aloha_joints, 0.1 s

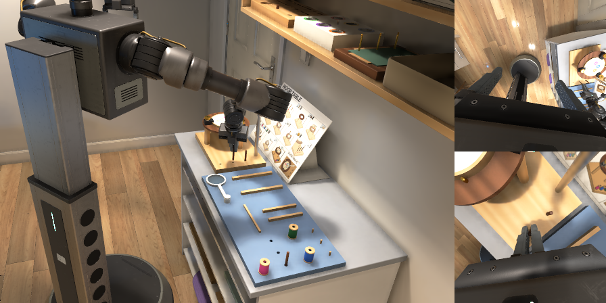R joints 57 56 -86 112 -53 -34 110, 469 -316 92, 32 13 -94, 37 -93 0, 6. L joints 143 31 -117 122 -68 39 -157, 420 222 499, 0 0 -100, 42 -91 0, 110. Torso joints 847. Base. Camera -809 -1058 930, 74 45 -50, 54 -84 5
[2.497, 0.544, -2.045, 2.132, -1.194, 0.679, -2.746, 1.00, 1.001, 0.978, -1.510, 1.951, -0.920, -0.589, 1.912, 0.06, 0.847, 0.000, 0.000, 0.000]

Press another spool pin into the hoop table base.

[2.497, 0.544, -2.045, 2.132, -1.194, 0.679, -2.747, 1.00, 0.983, 0.972, -1.512, 1.933, -0.895, -0.593, 1.888, 0.00, 0.847, 0.000, 0.000, 0.000]
